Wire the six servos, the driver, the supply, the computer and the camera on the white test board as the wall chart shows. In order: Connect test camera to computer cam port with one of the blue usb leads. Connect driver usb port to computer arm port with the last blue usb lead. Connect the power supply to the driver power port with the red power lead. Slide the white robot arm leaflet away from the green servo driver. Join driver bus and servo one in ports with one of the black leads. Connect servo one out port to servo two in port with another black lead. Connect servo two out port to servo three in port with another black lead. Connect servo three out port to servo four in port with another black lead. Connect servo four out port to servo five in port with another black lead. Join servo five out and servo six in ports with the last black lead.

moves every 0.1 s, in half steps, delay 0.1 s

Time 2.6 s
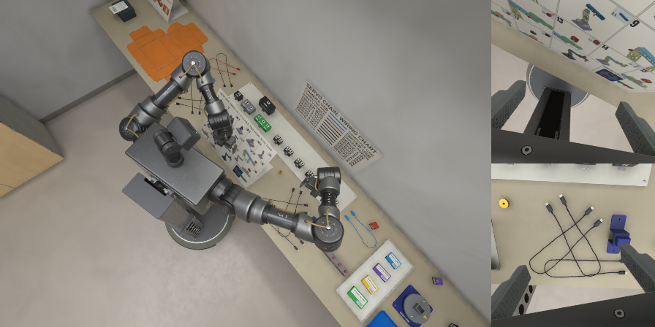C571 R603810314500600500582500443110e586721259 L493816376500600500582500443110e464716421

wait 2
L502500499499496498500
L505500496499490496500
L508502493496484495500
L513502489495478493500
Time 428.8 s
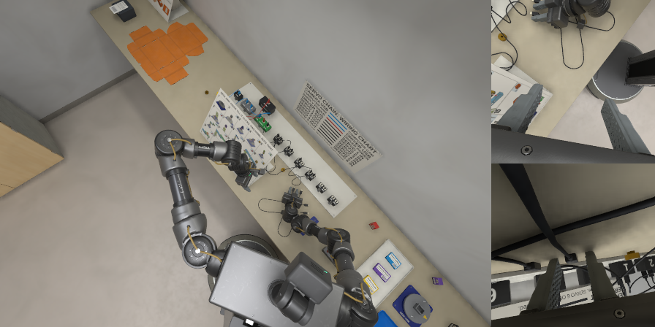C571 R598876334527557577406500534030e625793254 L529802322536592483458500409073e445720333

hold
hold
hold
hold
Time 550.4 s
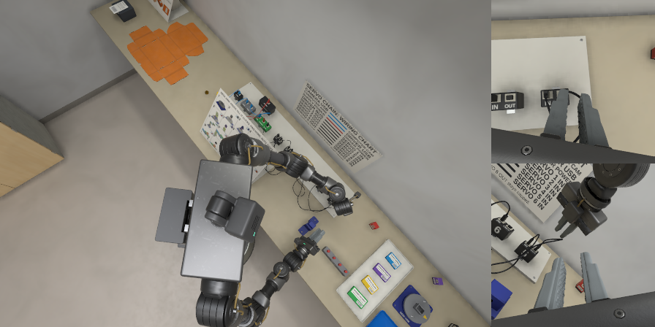C571 R620829270572500569536415462020e527806181 L660840309545585526538509408014e577783341

R499496498499500498500 L516462490515536499500
R500496500 L516464490515536501500
R500496500 L516464490515536501500
R499496498 L516464490515536501500
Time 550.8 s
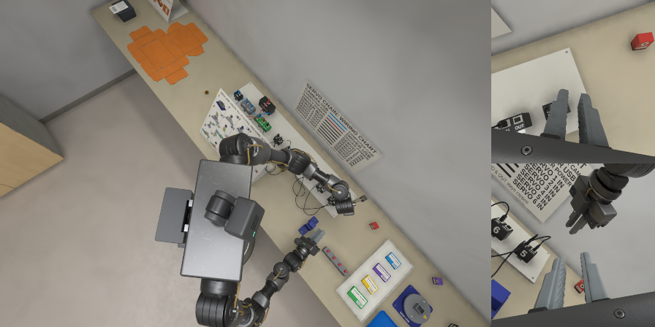C571 R620829269572500569535414462020e527806180 L663832307552583522512518403014e580780344

R499496498 L513464489515536499500
R499496498 L511466490516536498500
R499496498 L511466490517536500500
R499496498 L509468490517536500500e519470512
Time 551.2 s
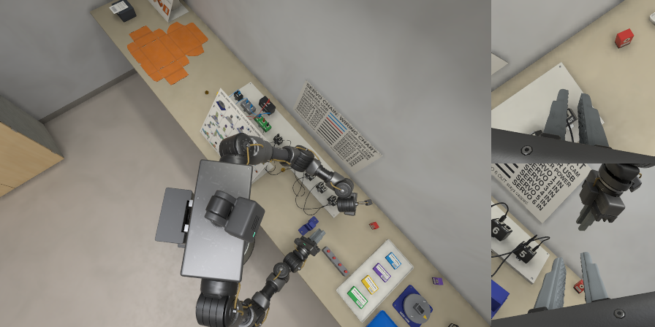C571 R620828269572500569535414462020e527806180 L665825305557580518488529405014e582776346

R499496498 L509466490517536500500
R499496498 L507468491519536500500
R499496498 L507470491519534500500
R499496498 L507470491518534498500
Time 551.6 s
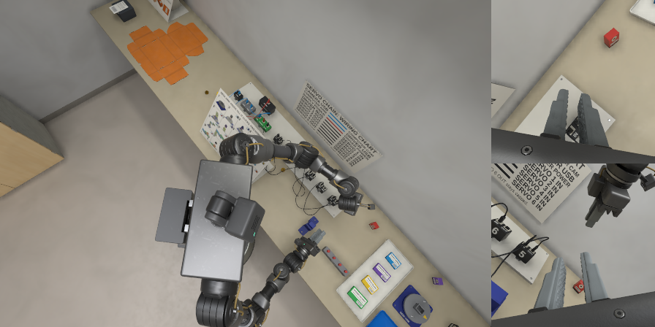C571 R620827269572500569535414462020e527805179 L667819303561578513465541416014e586770349

R499496498499498498500 L505470492518534498500
R501496497 L505472490519534500500
R501496497 L503474490519534500500
R499496498 L503472490519534500500
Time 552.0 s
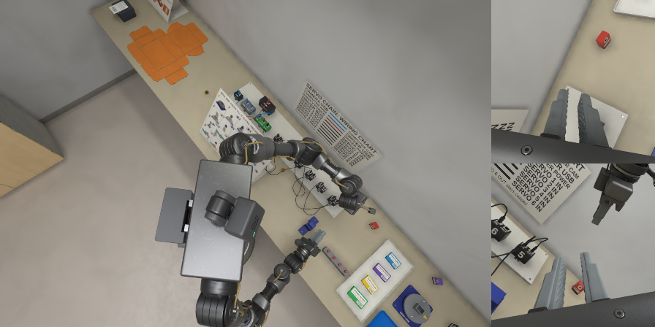C571 R620826268572499570535414463020e527805178 L668813301564576508447552433014e588765351

R499496498 L502476493521534499500
R498496501 L501474491521534499500
R500496500 L499478492521534499500
R499496498 L499476492520534497500
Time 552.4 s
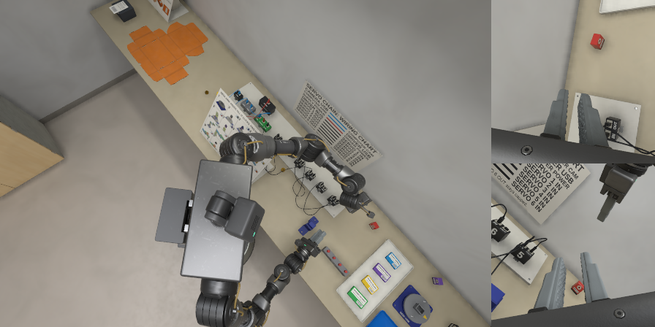C571 R620825268572499570535414463020e527805178 L669808299566575503434560455014e590760354

R499496498 L499480492520532497500
R499496498 L500478494522532496500
R500496500 L497480492523532498500
R499496498 L498482494523534498500
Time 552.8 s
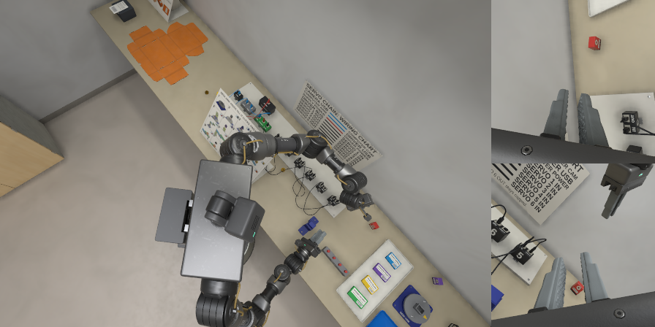C571 R620825268572499570535414463020e527805177 L668803298568573498428567481014e592755356

R499496498 L497484492523534498500
R499496498 L498484494522532496500
R499496498 L495484493522532496500
R499496498 L494486496523532498500e507470508
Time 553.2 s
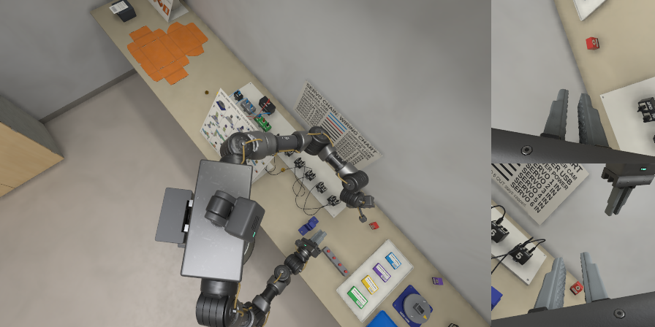C571 R620824268572499570535414463020e527805177 L668800296569572494428569509014e593751358

R499496498 L494486494523532498500
R499496498 L494488496523530498500
R499496498 L494490496523530498500
R499496498 L494490496524532496500
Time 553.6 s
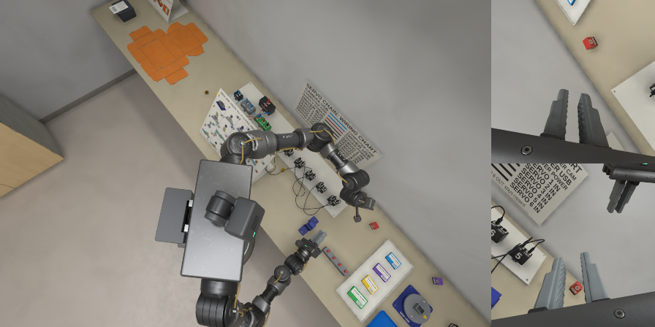C571 R620823267572499570535414463020e527804176 L667798295568573491434566536014e594745360

R499496498 L492492496524532496500
R499496498 L492492496525532497500
R500496500 L492492496523532498500
R499496498 L492494496522528496500
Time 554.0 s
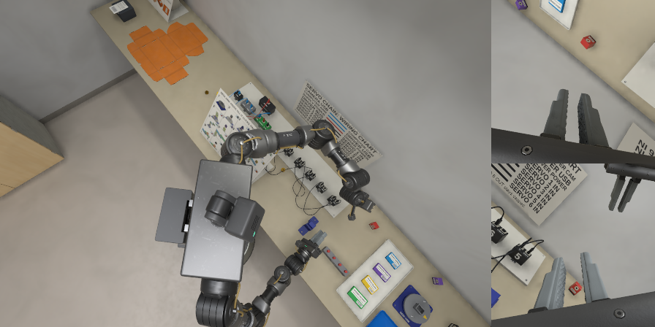C571 R620822267572499570535414463020e527804176 L666796294567573488447559560014e595742361

L496498499514518497500
L498498501
hold
hold
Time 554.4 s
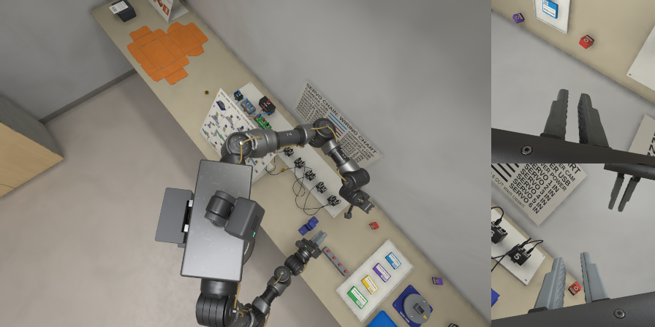C571 R620822267572499570535414463020e527804175 L665795294567573487455555570014e595740362

hold
R500498500 L497498499510512498500
R500496500500500500540 L493498498520524497540
R499496498 L490496497525532497540
R499496498 L491498499525532497540
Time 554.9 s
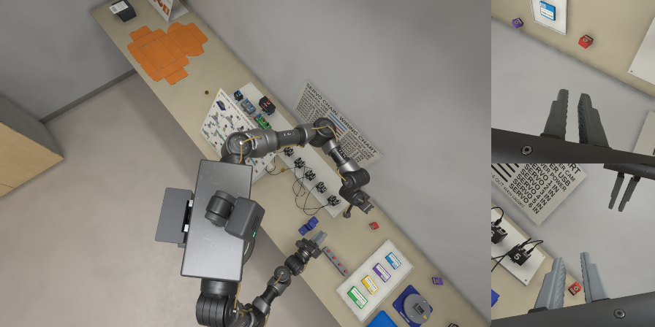C571 R620822267572499570535414463020e527804175 L664795294567573486461550577014e595738362

R499496498 L492498501525530497540
R499496498 L489500500525530497528
R499496498 L489500500525532497500
R499496498 L492502501525532497500
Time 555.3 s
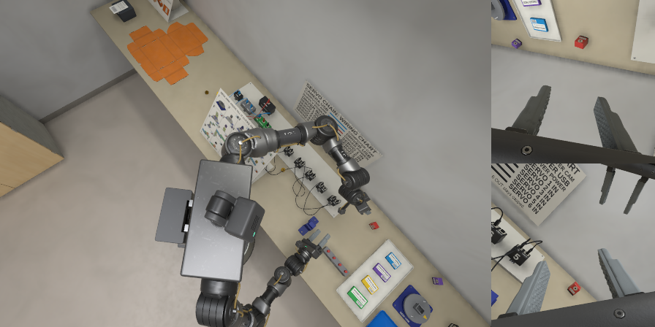C571 R620821266572499570535414463060e527804175 L662795294565575485480536591060e596735363

R500496500 L490504502525530497500
R500496500 L490504502525530497500
R499496498 L491504503525530497500
R499496498 L491504503525530497500
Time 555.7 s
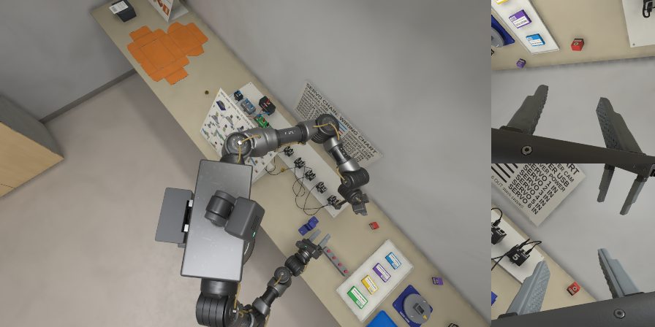C571 R620820266572499570535414463060e527804174 L660796294563576484502519598060e596732364

R499496498 L491506503525530497500
R499496498 L491506503525530497500e503478497
R501496497 L489508504527530499500e505482496
R499496498 L489508506527530499500e504482494
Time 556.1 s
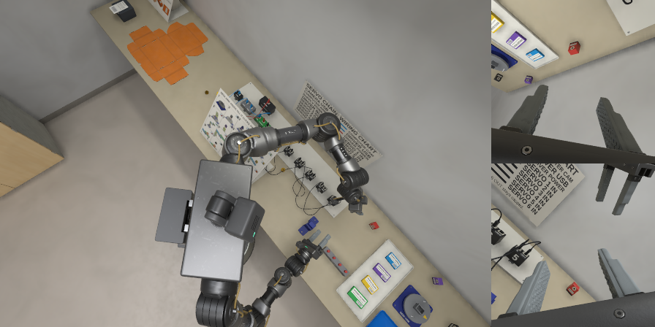C571 R620820266572499570535414463060e527804174 L659797295561578484523502597060e596729364

R499496498 L489510506525530499500
R499496498 L490508508525530499500
R501496497 L490510508525530499500
R499496498 L490510508525530499500
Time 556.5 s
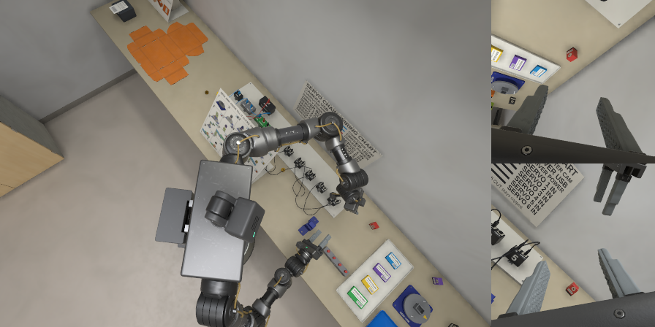C571 R620819265572499570535414463060e527804173 L656799296558580486543484589060e597726363

R499496498 L490512508525530499500
R499496498 L491510510525530499500
R499496498 L491512512526530501500
R499494498 L491512512526530501500
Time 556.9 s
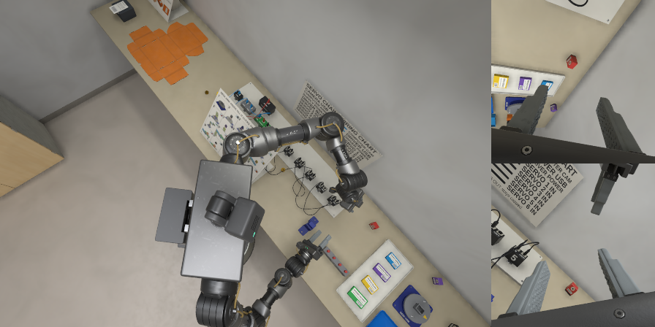C571 R620818265572499570535414463060e527804172 L654801298556582489560469573060e597724362

L490512512526530501500
R499496498 L489512510526530501500
R500496500 L490512512526530501500
R499496498 L491512512526530501500
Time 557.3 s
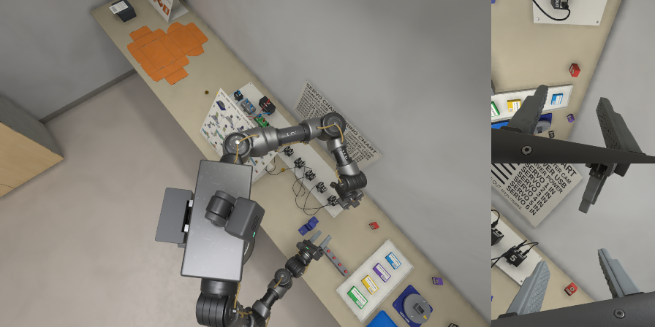C571 R620817265572499570535414463060e527803172 L653803300553584492574458552060e598722361

R499496498 L490512514525528504500
R499496498 L491514516525528504500
R500496500 L491514516525530504500
R500496500501502502500 L491512516527530503500
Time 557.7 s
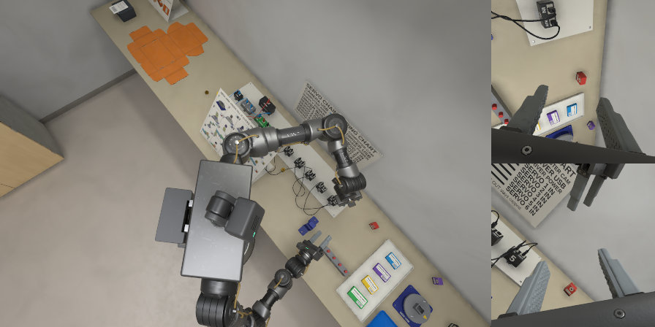C571 R620817264572499570535414463060e527803171 L651806303550586497583452528060e598721359

R499496498 L491512516527528505500
R499496498 L491512516525528506500
R501496496 L492512518525530506500
R499496498 L490512520525530506500
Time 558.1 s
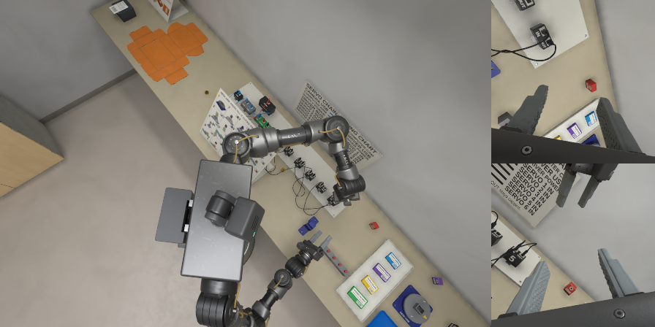C571 R620816264572500569535414462060e526803171 L649809306548588503588452501060e599719356

R499496498 L490512520526528508500
R500496500 L490512520526528508500
R499496498 L490510520526528508500
R499496498 L491510522526530508500
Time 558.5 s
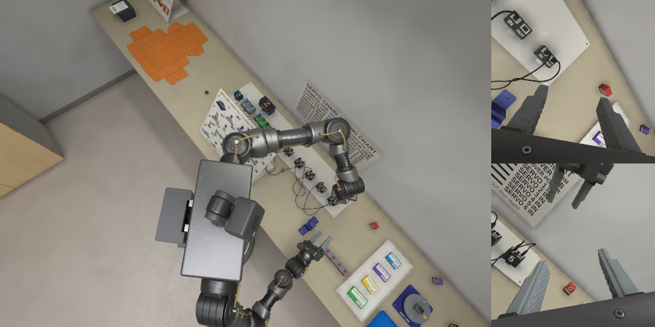C571 R620815264572500569535414462060e526803171 L647811310545589509587459474060e599718354

R499496498 L491510522525528510500
R499496498501500502500 L489510523525528510500
R499496498 L490510525525528510500
R499496498 L490508525527528509500
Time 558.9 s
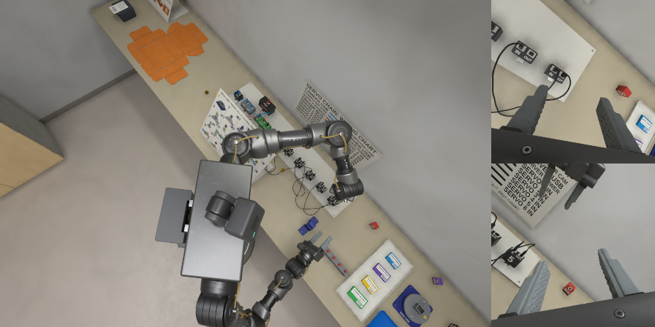C571 R620814263572500569536415462060e526803170 L645813315541590516582471450060e600717351

R499496498 L492506524526528512500e506488475
R499496498 L490506525526526512500e504488475
R499498498 L491506522523522511500e502496482
R500498500 L490506519519520510500e501502491
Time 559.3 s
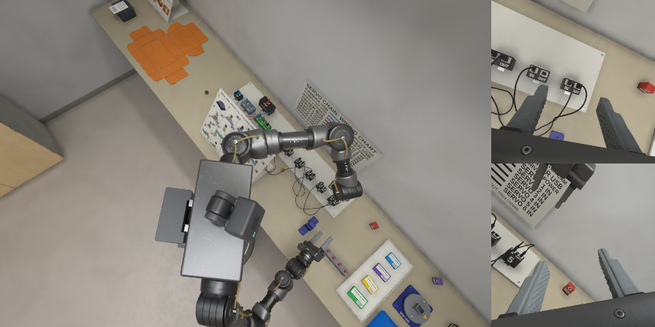C571 R620813263572500569536415462060e526802170 L644815320539589525572488431060e601715347

L495502515513514508500e501498491
L496504512510510505500
hold
R499498498
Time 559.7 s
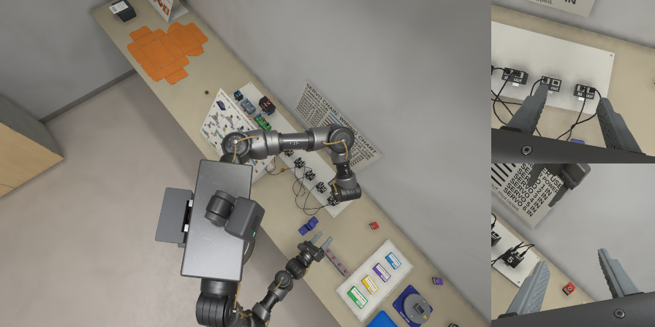C571 R620813263572500569536415462060e526802170 L642816323537588530564500423060e601715345

hold
hold
hold
hold
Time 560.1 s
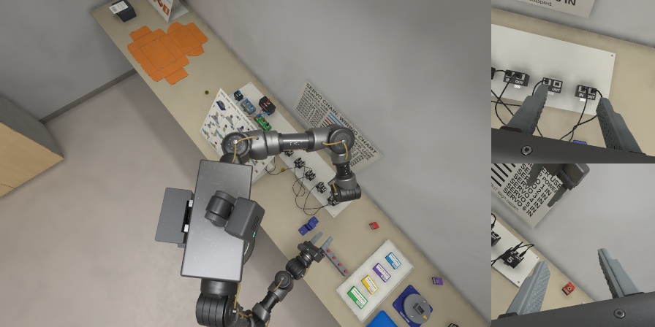C571 R620813263572500569536415462060e526802170 L642816323537588530563500423060e601715345

hold
hold
hold
hold
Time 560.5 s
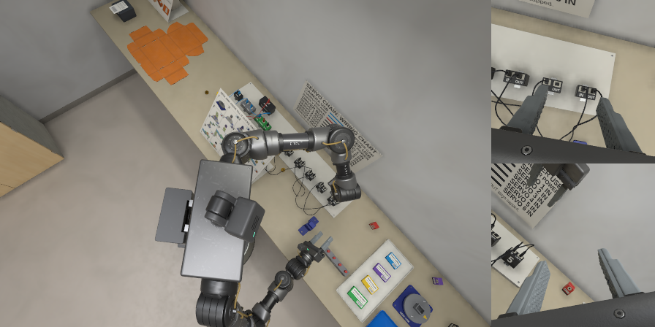C571 R620813263572500569536415462060e526802170 L642816323537588530563500423060e601715345

hold
hold
hold
hold
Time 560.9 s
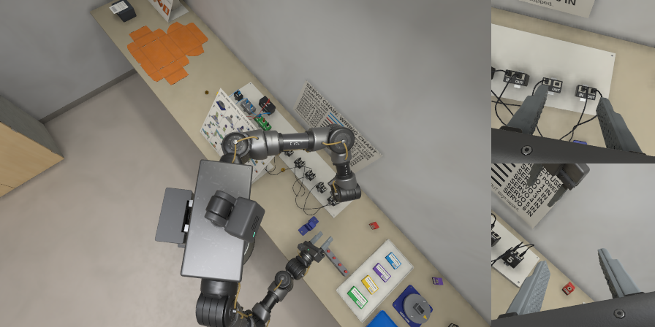C571 R620813263572500569536415462060e526802170 L642816323537588530563500423060e601715345

done
